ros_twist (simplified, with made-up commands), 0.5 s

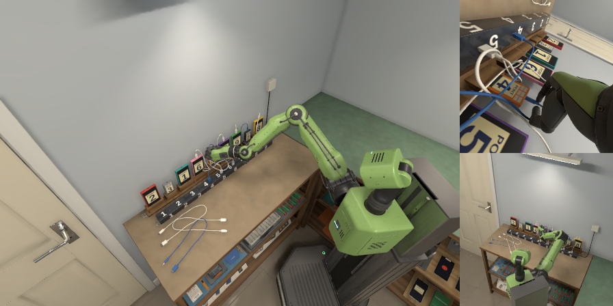R 617 -508 154, 49 -84 -22, 86 51 -7, 2, tips 17 34 106, 18 59 107, 7 43 70, -10 40 62. Base. Camera 575 397 1041, -5 -70 -72, -99 10 -3

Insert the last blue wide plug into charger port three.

twist: {linear: {x: -0.005, y: 0.007, z: 0.000}, angular: {x: 0.00, y: 0.00, z: 0.00}}
gripper: {position: 0.009}
thumb: {thumb_x: -0.001, thumb_y: -0.001, thumb_z: 0.000}
index: {index_x: 0.000, index_y: -0.002, index_z: 0.000}
middle: {middle_x: 0.000, middle_y: 0.000, middle_z: 0.002}
ring: {ring_x: 0.000, ring_y: 0.002, ring_z: 0.003}
cmd_vel: {linear: {x: 0.000, y: 0.000}, angular: {z: 0.000}}
